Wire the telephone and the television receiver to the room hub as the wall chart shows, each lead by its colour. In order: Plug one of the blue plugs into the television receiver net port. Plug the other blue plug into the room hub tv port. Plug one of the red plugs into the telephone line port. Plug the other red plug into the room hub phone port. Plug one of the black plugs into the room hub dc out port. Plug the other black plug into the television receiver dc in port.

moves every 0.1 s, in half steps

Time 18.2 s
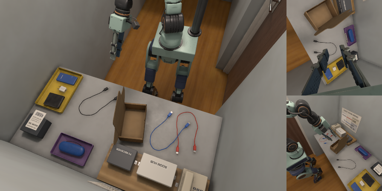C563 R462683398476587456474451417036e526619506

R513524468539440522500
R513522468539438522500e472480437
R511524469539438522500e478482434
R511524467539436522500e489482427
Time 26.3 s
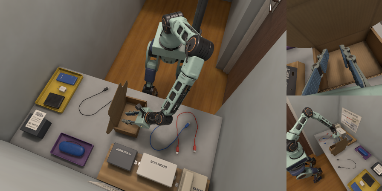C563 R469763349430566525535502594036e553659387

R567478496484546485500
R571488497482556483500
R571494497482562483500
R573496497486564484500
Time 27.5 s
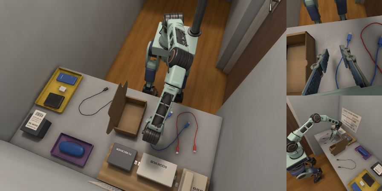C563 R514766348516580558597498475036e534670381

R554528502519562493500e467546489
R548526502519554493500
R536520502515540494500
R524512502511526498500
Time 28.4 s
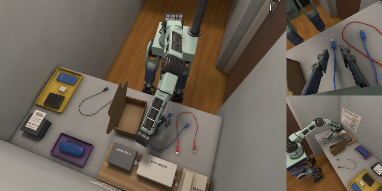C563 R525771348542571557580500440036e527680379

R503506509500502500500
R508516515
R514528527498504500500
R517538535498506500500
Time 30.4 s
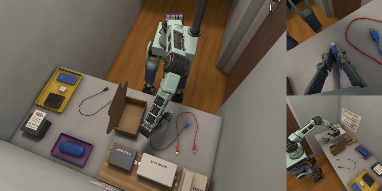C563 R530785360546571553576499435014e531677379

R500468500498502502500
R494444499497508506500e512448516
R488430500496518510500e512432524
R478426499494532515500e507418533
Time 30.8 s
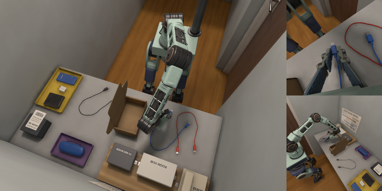C563 R529775360546575548572500430014e533666383

R466428495491548519500e503408545
R460432496489558519500e502408553
R460436496489560519500
R459434493489562517500
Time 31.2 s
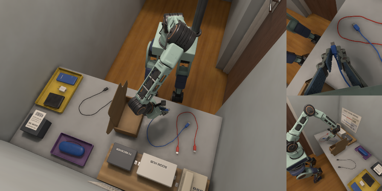C563 R521760359549585521537501407014e534646394

R459432493488564512500
R458432495487566506500
R458432495488564502500
R458434495486564498500
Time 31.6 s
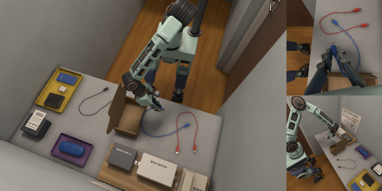C563 R513747358547588492494494400014e533629410

R459434493485564494500e497450570
R458434495485562490500e497456568
R460436494486560486500e493460570
R459444491486560484500e494468564
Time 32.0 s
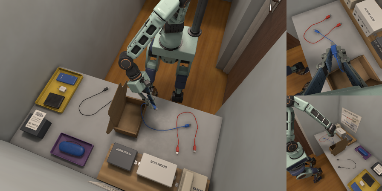C563 R504732357540583460448485416014e532619426

R457456489488560484500
R456478481490558484500
R453494474492560485500
R450514468494562487500
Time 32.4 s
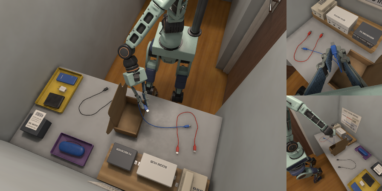C563 R495725353526574438414488450014e532615434

R451530464494560487500
R446550455496560489500
R443564451499556492500e518538424
R442572444501554494500e522550410
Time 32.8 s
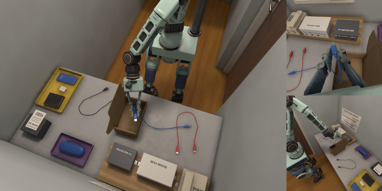C563 R481734344499570429400497498015e533620423

R443572440501550496500e521558408
R442572444500544498500e518566410
R446574447498538498500e516574413
R462572462498522500500e508572426
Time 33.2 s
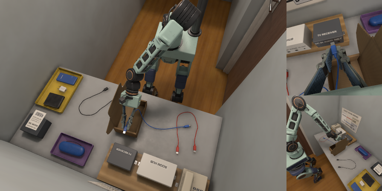C563 R469750332478571433405500532015e536634404

R477570478e501566439
R489556490
R499536496500500500500
R502518498
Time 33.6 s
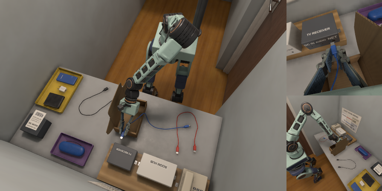C563 R465761329475570433406500535015e536645394

hold
hold
hold
hold
R499504496
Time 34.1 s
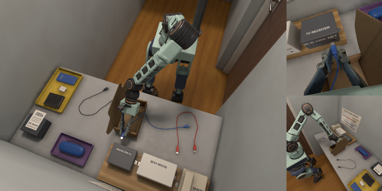C563 R465762329475570434406500535015e536646394

R496510489502500502500
R491518482
R489524478
R490524484500502502500
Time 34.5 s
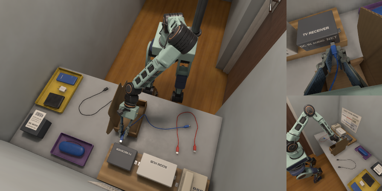C563 R463767325474571434407499535015e535650391

R493520491
R497514493
R497510491
R496504487
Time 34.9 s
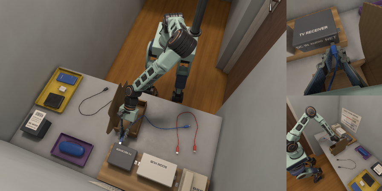C563 R463769324473570434407498536015e535653389

R494502485
R495502483
R493502479
R492502476
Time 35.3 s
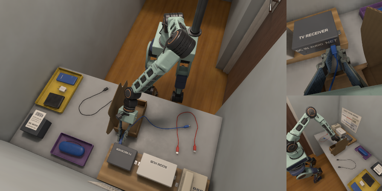C563 R462769321473571435407498536015e533654389

R490502472
R491502470
R491502470
hold
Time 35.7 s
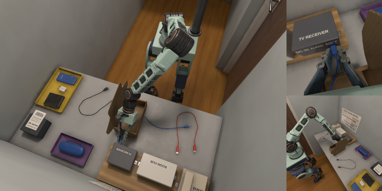C563 R461769320474572436407498536014e532654389

hold
R493502479
R496502487
R499502496
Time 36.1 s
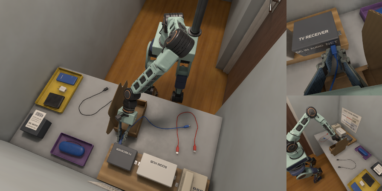C563 R461769320473571435407498536014e532653389

R501502504
R501502504
hold
hold
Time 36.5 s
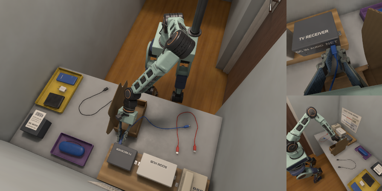C563 R461769320473570434407498536014e533654388

R501500504500500498521
hold
R502502502502500500500
hold
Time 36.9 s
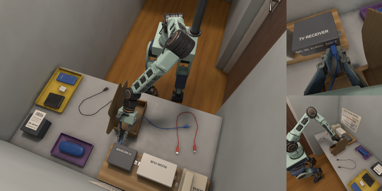C563 R461769320473570434407498536014e533654389

hold
hold
hold
hold
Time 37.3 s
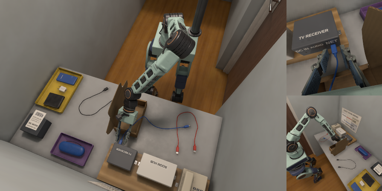C563 R462770320473571435407498536036e533654389

hold
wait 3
R500488500
R502476500502496500500
R515460504510482502500e489456529
